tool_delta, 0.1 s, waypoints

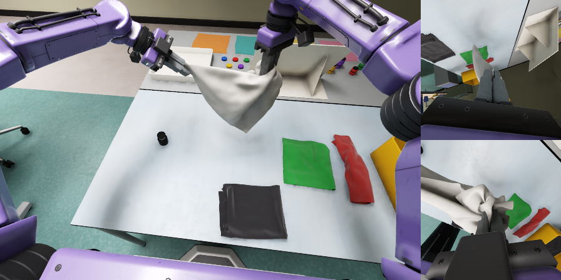R 166 329 483, 1 100 0, 80 -1 60, 8. L -76 342 510, 75 66 5, 32 -43 85, 6. Base. Head 6 54. Camera 684, 0 81 58, 100 0 0

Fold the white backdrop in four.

R500502501500500501498 L501502499500500500494 B500500500 E500503
